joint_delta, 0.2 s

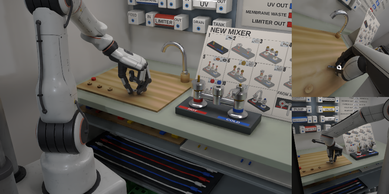R joints -42 2 120 -64 67 84, 498 221 34, 2 -1 -100, 82 -57 2, 13, tips 21 48 177, 35 82 179, 9 83 178, -14 58 82, -31 58 74. Torso joints 387. Base. Camera -274 -738 587, 59 68 -43, 74 -67 -4

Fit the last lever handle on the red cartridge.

R500481482505531460487t503517495i497489496m500494498r500502498l500501498
